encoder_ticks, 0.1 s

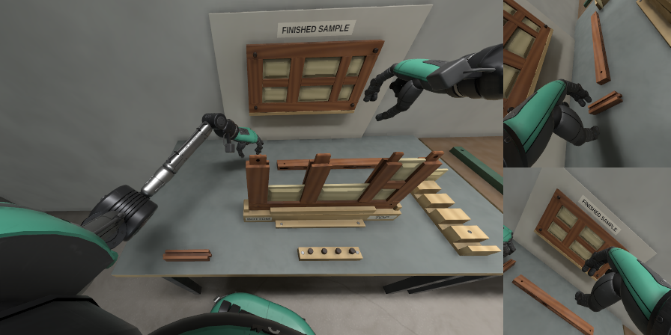R joints 76 57 -54 114 61 -55 29, 568 -132 1132, 37 20 -91, 81 42 42, 39, tips 15 20 124, 24 74 125, 7 73 125, -10 40 66, -21 39 60. L joints 41 30 -24 80 57 -65 -43, 616 208 863, 19 6 -98, -60 80 -7, 48, tips 15 -16 124, 24 -78 125, 6 -79 125, -10 -40 66, -22 -39 60. Torso joints 270. Base. Head 18 41. Camera 122 26 1325, 65 23 -72, 31 -95 -3
2909,2700,1434,3346,2740,1417,2380,39,15,20,124,24,74,125,7,73,125,-10,40,66,-21,39,60,2515,2390,1774,2958,2693,1305,1563,48,15,-16,124,24,-78,125,6,-79,125,-10,-40,66,-22,-39,60,270,0,0,2048,2252,2515

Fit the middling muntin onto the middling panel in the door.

2913,2702,1428,3345,2737,1425,2383,39,16,19,124,23,75,125,6,73,125,-10,40,66,-21,39,60,2603,2313,1721,2797,2709,1303,1449,48,15,-16,124,24,-79,125,6,-79,125,-10,-40,66,-21,-39,60,270,0,0,2048,2251,2515
